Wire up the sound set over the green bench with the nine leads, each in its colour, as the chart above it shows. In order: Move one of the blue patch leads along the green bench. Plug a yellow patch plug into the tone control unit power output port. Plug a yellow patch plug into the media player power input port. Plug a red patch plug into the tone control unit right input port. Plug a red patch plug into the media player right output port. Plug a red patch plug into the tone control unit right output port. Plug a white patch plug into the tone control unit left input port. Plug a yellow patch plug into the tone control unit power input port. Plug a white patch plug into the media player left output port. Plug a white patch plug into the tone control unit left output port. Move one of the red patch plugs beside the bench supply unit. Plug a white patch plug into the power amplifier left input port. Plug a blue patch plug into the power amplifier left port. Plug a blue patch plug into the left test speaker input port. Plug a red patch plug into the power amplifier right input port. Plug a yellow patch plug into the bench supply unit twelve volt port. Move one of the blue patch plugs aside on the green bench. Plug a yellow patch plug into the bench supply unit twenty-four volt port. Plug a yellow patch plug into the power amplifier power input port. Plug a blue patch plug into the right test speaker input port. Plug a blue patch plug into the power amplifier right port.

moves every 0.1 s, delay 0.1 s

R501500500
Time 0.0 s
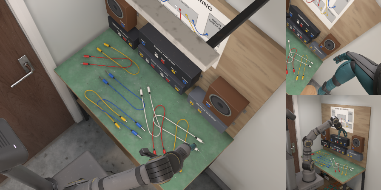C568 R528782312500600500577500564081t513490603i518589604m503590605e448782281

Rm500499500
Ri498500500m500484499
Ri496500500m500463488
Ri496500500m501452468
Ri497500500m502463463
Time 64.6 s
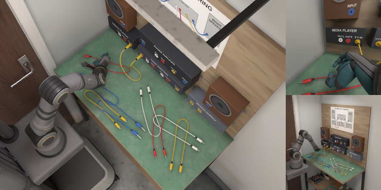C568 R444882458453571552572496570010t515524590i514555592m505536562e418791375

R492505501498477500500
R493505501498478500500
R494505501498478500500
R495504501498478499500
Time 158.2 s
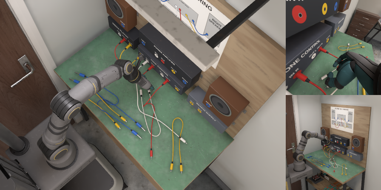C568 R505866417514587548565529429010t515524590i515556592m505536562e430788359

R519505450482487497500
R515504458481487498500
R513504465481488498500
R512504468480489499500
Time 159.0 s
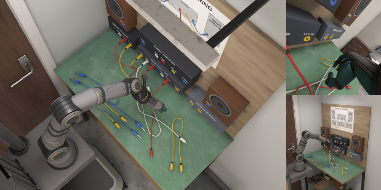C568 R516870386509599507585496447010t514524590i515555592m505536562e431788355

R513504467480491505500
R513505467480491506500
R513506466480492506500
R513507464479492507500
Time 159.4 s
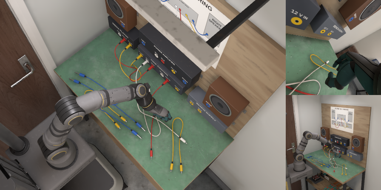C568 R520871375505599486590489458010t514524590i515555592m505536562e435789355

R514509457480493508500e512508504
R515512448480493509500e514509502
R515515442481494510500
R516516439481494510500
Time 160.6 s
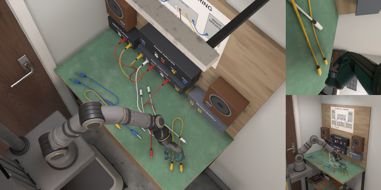C568 R532888329487573433598500481010t514524590i515555592m505536562e452801355

R500504500500500500500
R500502500
hold
hold
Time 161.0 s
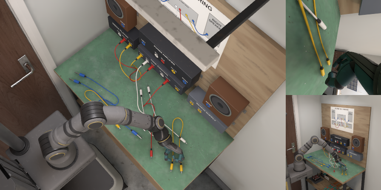C568 R532890329488573433598500482010t514524590i515555592m505536562e453803355

R500501500
R500507500
R500513501
R500516501
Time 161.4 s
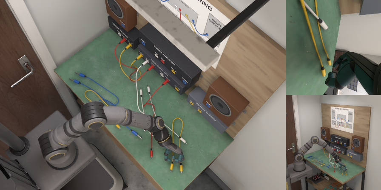C568 R532892329487573433598500482010t514524590i515555592m505536562e453803356

R500515501
R500512500
R500510499
R500509499
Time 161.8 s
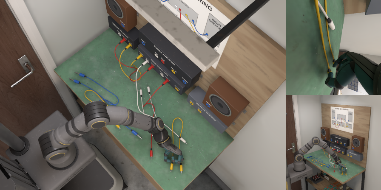C568 R532897329487573433598500481010t514524590i515555592m505536562e455806357

R500508499
hold
hold
hold
Rt500502500i500497500
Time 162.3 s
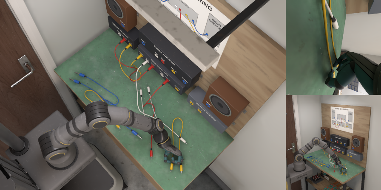C568 R532899329488573433598500482010t514524590i515555592m505536562e456807357

Rt501504500i501495500
hold
Rt501503500i501495500
Rt500502500i500495500
Rt500502500i500495500
Rt500497500i501495500
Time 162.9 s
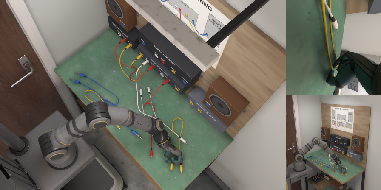C568 R532899329488573433598500482003t514528590i515550592m505536562e456807357

Ri501495500
Ri501495500
R499503500i500495500
Rt500503499i500497498
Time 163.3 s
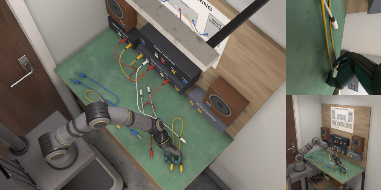C568 R532899329488573433598499482004t514525590i516546592m505536562e456807357

Rt501511495i502491494m500500498
Rt502517492i503486490m500500497
Rt502517491i503486490
R499501500t502517491i503485490m500500497
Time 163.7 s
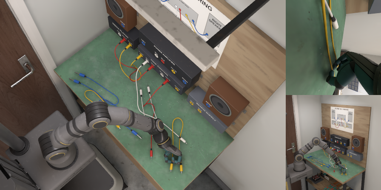C568 R532899329488573433598500482000t514528590i516544590m505536560e456807357

R500498501t502517490
R500493502t503518490i504484489m500500497
R500487504i504483488
R501481506t503515492i503486490m500500497
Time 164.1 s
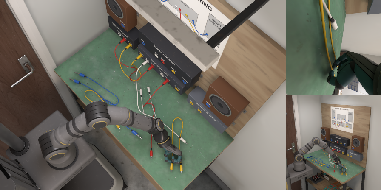C568 R532898329488573433598500482000t514529590i516544592m505536557e456807357

R501478507t502511495i502490494
R502479507t502510495m500500498
R501485504m500501498
R501492502
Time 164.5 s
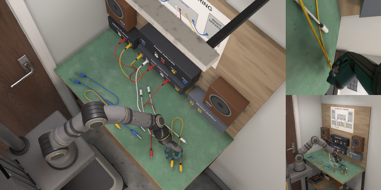C568 R532891331488573433598500482000t514528591i516544592m505536554e453804356

hold
hold
hold
R501498499500497500500
R503495499500494500500
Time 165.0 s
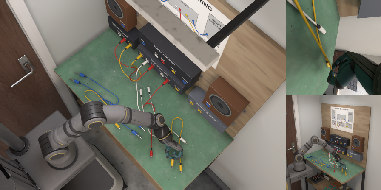C568 R533889332488573433598500482000t514528591i516543592m505537553e453803356

R505491498500489500500
R507489498500486500500
R508486497500483500500
R510484497500481500500
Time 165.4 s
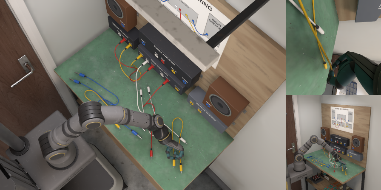C568 R534887331495573432600500493000t514528591i516543592m505537553e451800355

R511483496500479500500
R511484496500478500500
R511486497500478500500
R513487498500478500500
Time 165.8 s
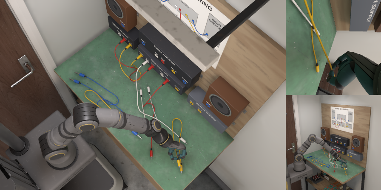C568 R539882330512573433599500517000t514528591i516543592m505537553e447796351

R514490498500478500500
R514493499500478500500
R514497500501479500500t502511495i502490493
R514499500500478500500
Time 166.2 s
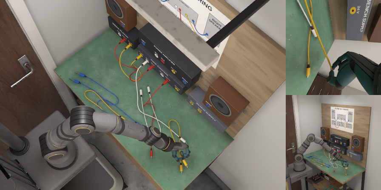C568 R544878330529573438590500543000t514528591i516543592m505537553e445794347

R515501501500478500500t502513494i502488492
R516502501500478500500t503515492i503487490
R518503503501478500500t503516491i503485489
R519503503501478499500t504518490i504484487
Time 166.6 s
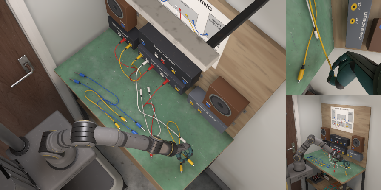C568 R549878330544573448576501565000t513529591i516544592m505537553e447795333

R519504503501477499500t504519488i504482485
R519504502501478499500
R518504501501480499500
R516504501501482499500
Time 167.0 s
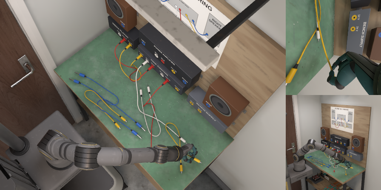C568 R556880332556574462556501583000t513529591i516544593m505537553e450804315

R513504502500485499500
R511503501500488499500
R508502501500491499500t504518490i504483487
R505502501501494500500t503516492i503485489
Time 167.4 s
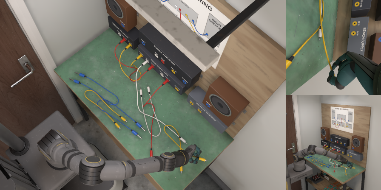C568 R560881332562573472541500591000t513529591i516544593m505537553e453814306

Rt503512494i503489492m500501499
Rt502510495i502490493
hold
hold
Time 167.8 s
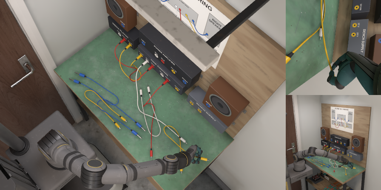C568 R562882333564573477534500594000t513529591i516544593m505538552e454817304

hold
hold
hold
R500499501
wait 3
R500495503499503500500
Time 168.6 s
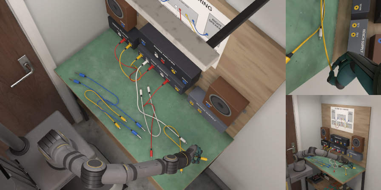C568 R562882333564573477534499594000t513529591i516544593m505538552e454817304

R500490504499506500500
R501483508500511500500
R501478509500515500500
R502472511500519500500
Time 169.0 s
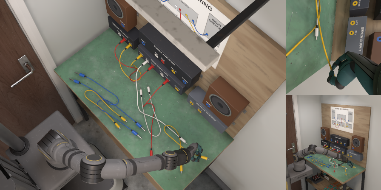C568 R562878334562573471542500591000t513529591i516544593m505538552e454812308

R502468512499521500500
R502467512499523500500t503512494i503488492m500499501
R502467512500523500500t503514493i503487490
R503469512500524499500t503516491i503485488
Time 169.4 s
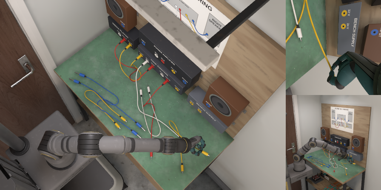C568 R562870337553574458561501579000t513529591i516544593m505538552e452801327

R504473513500524499500t504518490i504484487
R505478514499524500500t504519488i504482485
R505482515499524500500
R505487515499523500500t505519488
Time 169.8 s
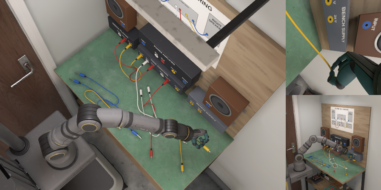C568 R563860341538574444583500556000t512530591i516543593m506537553e450799352

R505491515499522499500
R504495513498519500500
R504497510498515500500
R502498507499511500500t505518489i504483486
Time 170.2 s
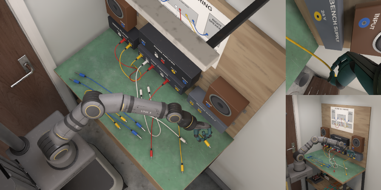C568 R564857346523574436594500533000t512530591i516543593m506537553e452808368

R502498505499508500500t505514493i503487490m500501499
Rt504510495i502490493
hold
R500500500
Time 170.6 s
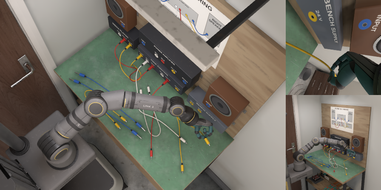C568 R565856348517573434597500525000t512529591i516543593m506538552e454813371

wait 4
R500500498
hold
hold
hold
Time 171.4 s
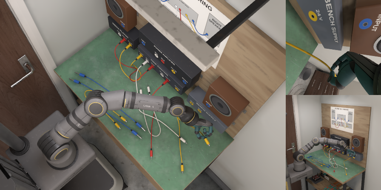C568 R564856347517573434597500525000t512529591i516543593m506538552e454813371

R502508499501501500500
R504517498
R506529498500502500500
R507536498500503500500
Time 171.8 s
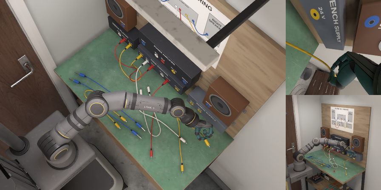C568 R565860347516573434597500524000t512529591i516543593m506538552e455815371

R508545497500504500500
R509550496500504500500
R509552495500503499500
R507549495500502499500
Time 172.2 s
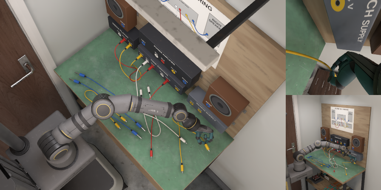C568 R568876346513573433598500519000t512529591i516543593m506538552e459824372

R504542494
R502534495
R501526496
R500520498
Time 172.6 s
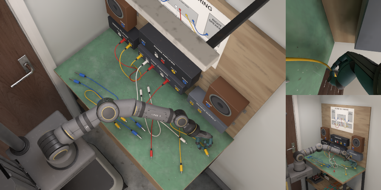C568 R570890344512573433598500517000t512529591i516543593m506538552e462834372

R500516499
R500514499
R500514500
R500513499m500499501
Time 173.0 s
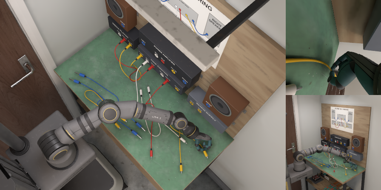C568 R570896344512573433598500518000t512529591i516543593m506538552e463837372

R500509500t503507496i501495495m500500502
Rt503500498i500504498m500499505
Rt503496500i499511499m500500506
Rt502494500i499512500m500499508
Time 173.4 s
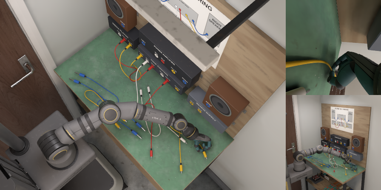C568 R570899343512573433598499518000t513529590i516545591m506537555e464839372

Ri498511501
Rt501495501i499508501
Rt501496501
R500500499
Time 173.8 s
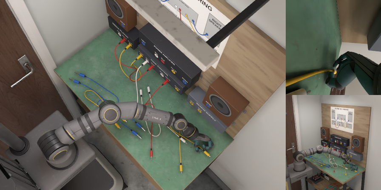C568 R570899344513573433598499518010t514524590i514557591m506537562e464840372

R500494499t501500500i500499500
R500488499t501505498i501494498m500500498
R500481500t501510496i502489496m500500497
R500480500t501511496i502489496
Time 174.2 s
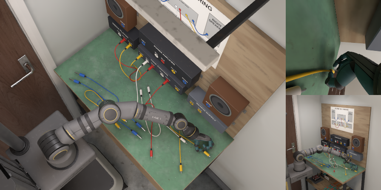C568 R570897343512573433598499518008t515525589i515555590m506537561e464838371

R500482500t499497502i499502502m500500502
R500486500t499493503
R500491500
hold
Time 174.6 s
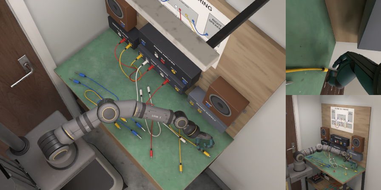C568 R570891343512573433598499518006t514526590i515553591m506537562e463835371

Ri500501500
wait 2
R494502504500497500500
R488505507500493500500
R482507511500490500500
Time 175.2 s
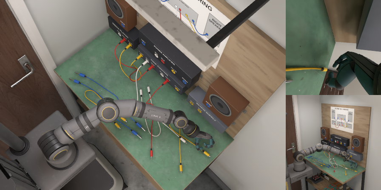C568 R569891344514573433598500520009t514524590i515555591m506537562e462834372

R480509512500489500500
R482510511500490501500
R486511508500492501500
R492513505
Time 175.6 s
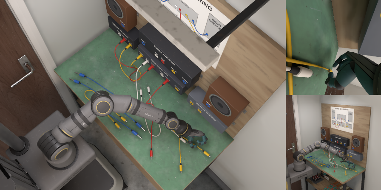C568 R563894348521573435595500531009t514524590i515555591m506537562e457827376

R497514503
R503512508
R509508514
R514503520
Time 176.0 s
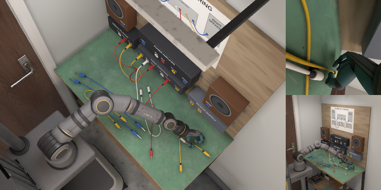C568 R562899350523573436594500534009t514524590i515555591m506537562e457828378

R516501523
R515498523
R512494519e503514500
R503488508
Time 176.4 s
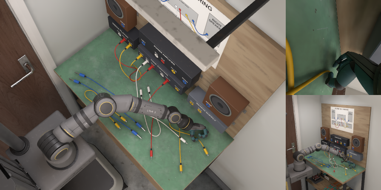C568 R567899358523573436594500534010t514524590i515555591m506537562e459834377

R494483497
R485478487
R480476482
R479478482
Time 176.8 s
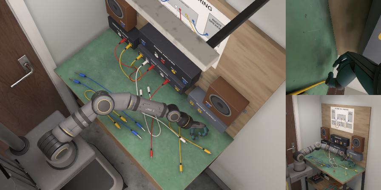C568 R565893357523573436594500534010t514524590i515555591m506537562e457831379

R482481484500500500500
R488488490
hold
hold
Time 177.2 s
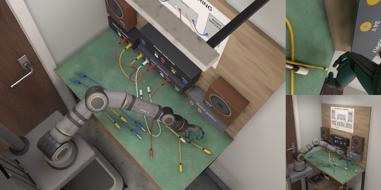C568 R559887352524573436594500535010t514524590i515555591m506537562e452821379

R500500499
hold
R499500498
R494500493500497500500
R487499487500493500500
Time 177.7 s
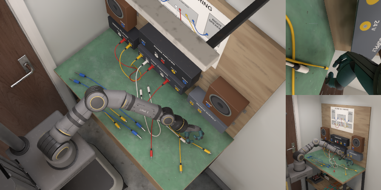C568 R559887352524573436594500535010t514524590i515555591m506537562e452820379

R478499479500489500500
R471500472500486500500
R463501466500484500500
R459500461500482500500
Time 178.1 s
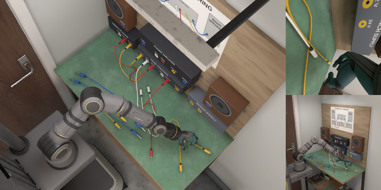C568 R551887344532573440588500547010t514524590i515555591m506537562e450810373

R459498458500480500500
R467495458500479500500
R491489463501480501500
R517485472501482501500
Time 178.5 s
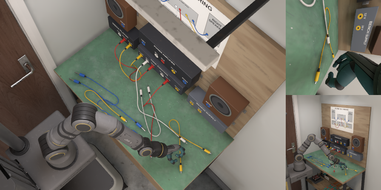C568 R538886330546573449575500567010t514524590i515555591m506537562e446795351

R538487492500485501500
R546492514500487500500e521518482
R548497531500489500500e525523495
R548499538500492500500
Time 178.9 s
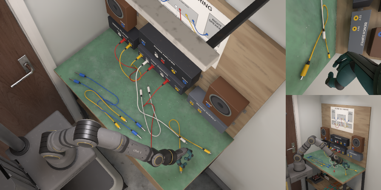C568 R549882328553573458562500578010t514524590i515555591m506537562e449797336

R545500538500494500500
R542502536500495500500
R532510528
R522518519
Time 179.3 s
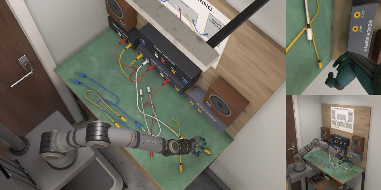C568 R566883342557573463555500584010t514524590i515555591m506537562e458806338

R511520509
R505517504
R502511501
R501507501
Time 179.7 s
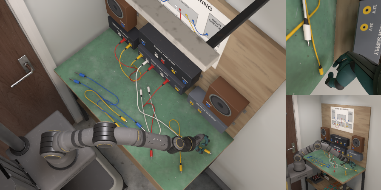C568 R570889345557573463554500584010t514524590i515555591m506537562e463813340

hold
R500501500
hold
hold
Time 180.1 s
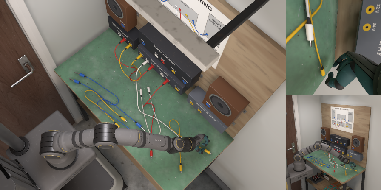C568 R570890346557573463554500584010t514524590i515555591m506537562e464814339

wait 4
R500499501
hold
hold
R500500500
hold
R500501500
R500507500
R500513500
